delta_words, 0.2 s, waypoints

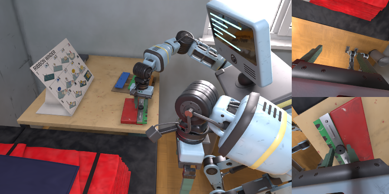R 3 655 888, -1 100 0, -97 0 24, 40. L 112 442 338, 0 100 0, 6 0 100, 110. Base. Camera 698, 2 56 83, 100 -4 0

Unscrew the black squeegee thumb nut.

R tipaway 0 close 40 L right 0 B500500500
